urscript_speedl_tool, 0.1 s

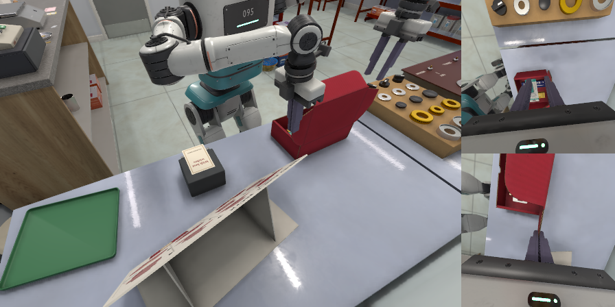R 171 421 500, 11 99 6, 49 0 -87, 2. L 471 367 701, -13 99 -7, 49 0 -87, 34. Base. Camera 603, -2 73 69, 100 3 0

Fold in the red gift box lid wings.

speedl(in_tool([0.000, 0.000, 0.000, 0.00, 0.00, 0.00]), a=5) # right
rq_move(254) # right
speedl(in_tool([0.004, 0.042, -0.003, 0.00, 0.00, 0.00]), a=5) # left
rq_move(187) # left
set_base([0.000, 0.000, 0.00])
